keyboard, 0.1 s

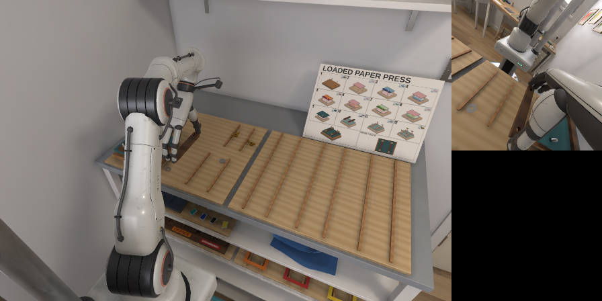R -179 645 786, 0 100 -1, -44 -1 -90, 136, tips 22 -19 172, 30 157 171, 5 158 172, -17 153 171, -40 151 143. Base. Camera 742, -3 66 75, 100 5 0

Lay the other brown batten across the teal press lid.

> a21 r6 w6
